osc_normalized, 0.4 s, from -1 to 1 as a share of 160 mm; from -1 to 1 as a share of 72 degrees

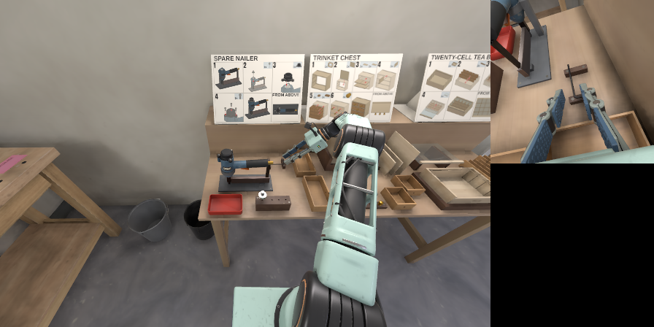R 650 -65 886, -3 71 -71, 100 4 0, 32. Base. Camera 2 136 1472, 72 1 -70, 2 -100 0

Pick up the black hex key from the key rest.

[0.004, 0.155, -0.145, 0.001, 0.001, -0.003, 0.72, 0.000, 0.000, 0.000]
